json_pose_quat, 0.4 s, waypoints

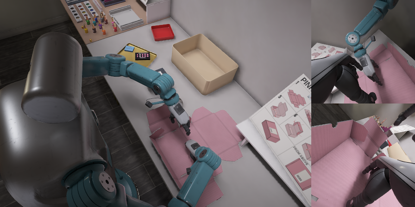R 495 -154 21, 10 0 -99, 14 99 1, 56, tips 17 -4 124, 16 91 127, 6 43 74. L 467 -69 174, 9 -4 -100, -25 97 -6, 48, tips 15 -5 121, 14 -93 124, 6 -44 74. Base. Camera 135 -437 1030, 28 51 -81, 88 -48 1
{"right": {"position": [0.495, -0.154, 0.021], "rotation": [0.052, 0.071, 0.996, 0.001], "gripper": 0.056, "thumb": [0.017, -0.004, 0.124], "index": [0.016, 0.091, 0.127], "middle": [0.006, 0.043, 0.074]}, "left": {"position": [0.467, -0.069, 0.174], "rotation": [0.041, -0.128, 0.991, -0.027], "gripper": 0.048, "thumb": [0.015, -0.005, 0.121], "index": [0.014, -0.093, 0.124], "middle": [0.006, -0.044, 0.074]}, "base": [0.000, 0.000, 0.000]}

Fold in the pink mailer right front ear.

{"right": {"position": [0.469, -0.230, 0.056], "rotation": [0.005, 0.138, 0.990, 0.040], "gripper": 0.031, "thumb": [0.016, 0.015, 0.108], "index": [0.015, 0.079, 0.109], "middle": [0.006, 0.044, 0.075]}, "left": {"position": [0.481, -0.076, 0.166], "rotation": [0.044, -0.091, 0.995, 0.001], "gripper": 0.071, "thumb": [0.016, 0.012, 0.123], "index": [0.015, -0.105, 0.124], "middle": [0.006, -0.044, 0.075]}}
